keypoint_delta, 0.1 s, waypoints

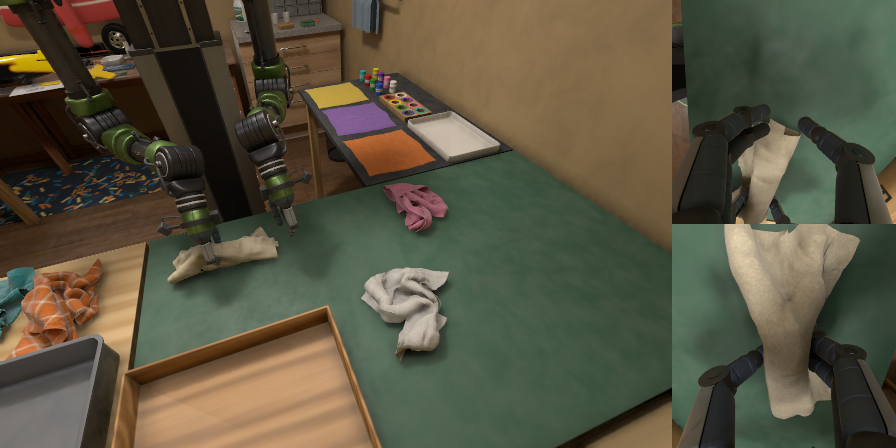R -318 566 480, 0 100 0, -32 0 95, 14, tips 0 -16 144, 12 14 145, -12 15 145. L -144 533 548, 0 100 0, 51 0 -86, 30, tips 0 24 146, 12 -23 146, -12 -23 147. Base. Camera 600, -3 70 72, 100 4 0

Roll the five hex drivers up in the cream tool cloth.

R500496500496500514505500487t500510497i500492498m500492498 L501501501500499494496500502t500499500i500500500m500500500 B500500500
